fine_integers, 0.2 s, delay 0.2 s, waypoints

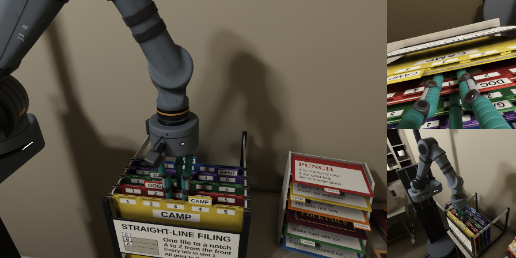R 500 120 252, 0 0 -100, -87 -49 0, 28. Camera 611 -329 674, -14 87 -47, 99 15 -2
49989,12001,25196,-27138,15799,23,2756

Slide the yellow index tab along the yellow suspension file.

49990,12002,26196,-27103,15871,-56,2686
